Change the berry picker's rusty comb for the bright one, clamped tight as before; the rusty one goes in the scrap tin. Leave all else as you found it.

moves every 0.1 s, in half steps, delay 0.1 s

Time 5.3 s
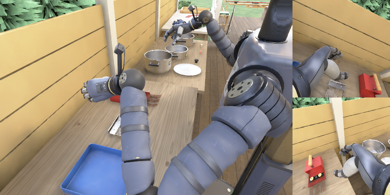C535 R534587509443576470446493584055t515512624i524580626m506583625r490540566l479539560e635608503 L460592399486557581599503515055t515489624i521419625m504417625r488417622l472412609e506606295

R460548452524494489500t500510500i500495500m500488500 L503540565492538541500t500497500i500503500m500505500r500504500l500504500
R459550454524494489500t500502500i500494500m500495500 L503540565492538541500t500496500i500503500m500502500r500502500l500504500
R459550454524494489500t500502500m500496500 L504540564490538540500t500501500i500501500m500501500r500501500l500501500e495504514
R459550454524496489500i500498500 L503540565489538541500t500493499i500504499m500502499r500501500l500502500e488498519
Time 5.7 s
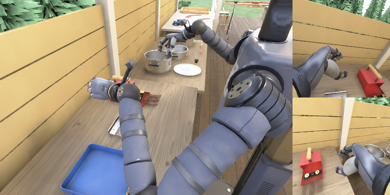C535 R526598499451585482441483579038t515520624i524572626m506573625r490540566l479539560e630605506 L461601414492560580593533485048t515484624i521423625m504421625r488420622l473418609e507609298

R460552452522494491500t501514497i499493498m500492498r500500499l500501498 L503538565490538543500t500501500i500499500m500501500l500501500e484494523
R460552452522494491500t500502500i500499500m500499500r500500501l500500499 L503538565490538540500t500501500
R460552452524494489500r500500501 L503538565492536539500t500503500
R458552451524494489500r500500501l500500501 L503540565492536539500t500501500
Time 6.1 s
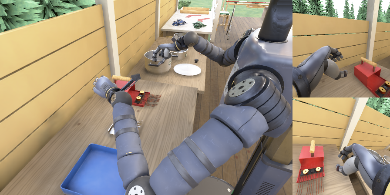C535 R517610489458591496437474573030t515525624i524570625m506570625r490540566l479539559e618611504 L462610428495564577571556457048t515485624i521422625m504422625r488421622l472419609e502607304

R458552451524494489500 L503542565492536539500
R460552452522494491500 L503544565490536537500
R461554453522494491500 L503548565490536537500
R461554456522496491500 L502548562490534537500
